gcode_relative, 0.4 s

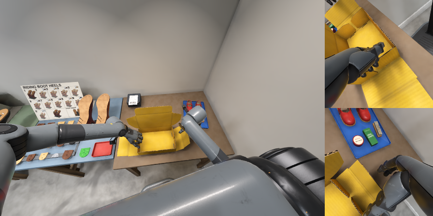R 381 -272 157, 0 46 -89, 8 -89 -45, 95, tips 17 -10 123, 28 99 125, 6 103 125, -18 103 121. L 453 98 71, 3 27 -96, 20 94 27, 0, tips 67 -95 79, 27 -81 105, 6 -85 111, -16 -79 106. Base. Head -17 52. Camera 120 -22 805, 59 -18 -78, -30 -95 0

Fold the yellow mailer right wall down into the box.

T1 G91 G1 X-14.8 Y-63.6 Z-31.7 A0.4 B-11.6 C-2.1 S59.2
T1 M100 (thumb) 0.5 15.2 -0.1
T1 M100 (index) -1.3 -13.0 -0.3
T1 M100 (middle) 0.0 -14.3 -0.5
T1 M100 (ring) 1.1 -14.5 0.1
